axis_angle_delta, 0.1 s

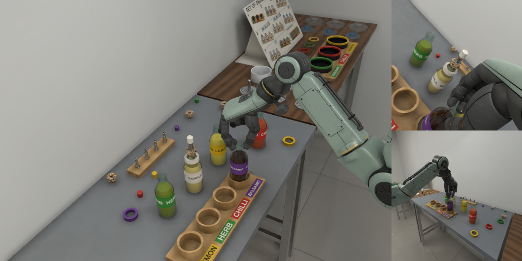R 450 39 163, 0 0 -100, 90 44 0, 16, tips 19 37 148, 31 72 150, 8 72 150, -14 51 67. Base. Camera -27 702 810, 56 -58 -59, -75 -66 -6

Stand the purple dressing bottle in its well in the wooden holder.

position: -0.1 0.0 -0.6; rotation: 0.05 -0.86 -0.51 0.1; gripper: 0.1; thumb: 0.1 1.8 -0.6; index: -0.2 -0.9 -0.3; middle: 0.0 -0.9 -0.4; ring: 0.0 0.0 0.0
base: 0.0 0.0 0.0
